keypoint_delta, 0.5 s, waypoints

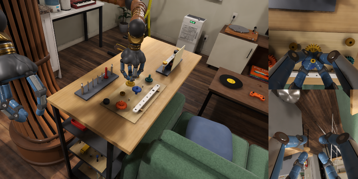R -271 455 397, 38 82 -43, 85 -49 -19, 49, tips 0 -35 179, 34 0 179, 0 34 179, -34 0 179. L 51 610 842, 0 100 0, -25 0 97, 7, tips 0 12 179, 13 0 178, 0 -14 179, -14 0 179. Camera 703, 7 64 77, 99 -11 0

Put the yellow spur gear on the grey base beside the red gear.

R500500500504498499497502501t500500500i501500500m500500500r500500500 L474461515526500473520496485t500491495i488500493m500514493r512500493
